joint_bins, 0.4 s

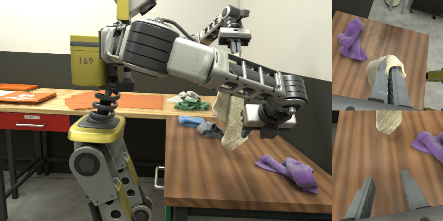R joints 91 73 -106 90 143 -68 -91, 427 -282 973, 0 77 -64, 100 0 0, 40. L joints 90 32 -63 96 109 -80 -23, 440 8 1165, 1 -64 -77, -100 0 -1, 4. Torso joints 433. Base. Camera 173 -966 1184, 2 97 -22, 100 -1 5

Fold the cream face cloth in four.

128 128 128 128 128 128 128 92 128 128 128 128 128 128 128 14 128 128 128 128
